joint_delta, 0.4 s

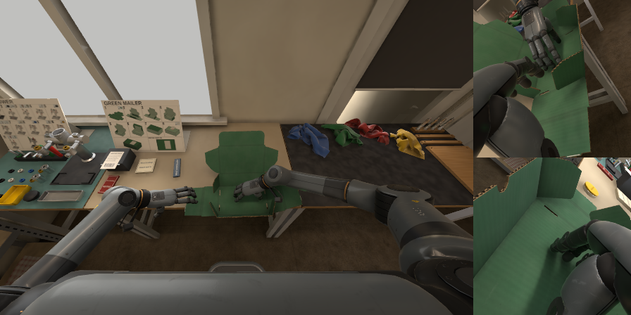R joints 40 45 -80 75 -67 34 96, 442 -58 817, 2 3 -100, 0 100 3, 96, tips 17 -11 122, 29 106 123, 6 107 124, -18 107 121. L joints -23 50 -8 123 78 -57 -58, 362 248 900, 5 -12 -99, -38 92 -13, 96, tips 17 37 107, 32 -130 106, 6 -131 108, -20 -130 104. Torso joints 799. Base. Head 0 52. Camera 123 0 1547, 62 0 -79, 0 -100 0

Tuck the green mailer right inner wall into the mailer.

R496493501487504503491500t500502500i500500500m500498501r500500500 L539472504450588470528500t500500500i500500500m500500500r500500500 B500500500 E500500
